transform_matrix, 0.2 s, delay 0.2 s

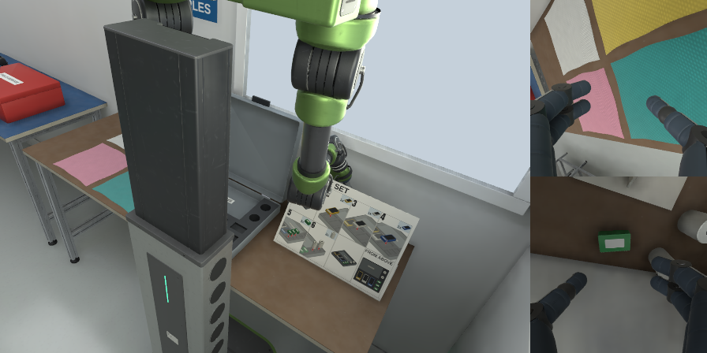R 550 -152 120, 14 14 -98, -34 94 9, 69, tips 0 -44 146, 12 43 146, -12 42 146. L 246 548 185, 29 51 -81, -37 -72 -59, 60, tips 0 39 146, 12 -38 147, -12 -38 147. Base. Camera -558 -476 982, 70 40 -59, 55 -83 9
right matrix: -0.932 -0.336 0.137 0.550 -0.317 0.938 0.142 -0.152 -0.176 0.089 -0.980 0.120; gripper: 0.069; thumb: 0.000 -0.044 0.146; index: 0.012 0.043 0.146; middle: -0.012 0.042 0.146
left matrix: 0.881 -0.372 0.292 0.246 -0.472 -0.720 0.509 0.548 0.021 -0.587 -0.810 0.185; gripper: 0.060; thumb: 0.000 0.039 0.146; index: 0.012 -0.038 0.147; middle: -0.012 -0.038 0.147
base: 0.000 0.000 0.000

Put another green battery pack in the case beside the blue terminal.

right matrix: -0.960 -0.273 0.056 0.549 -0.270 0.961 0.055 -0.148 -0.069 0.038 -0.997 0.083; gripper: 0.070; thumb: 0.000 -0.043 0.146; middle: -0.012 0.043 0.146
left matrix: 0.881 -0.372 0.292 0.247 -0.472 -0.720 0.509 0.549 0.021 -0.586 -0.810 0.185; thumb: 0.000 0.040 0.146; middle: -0.012 -0.039 0.147
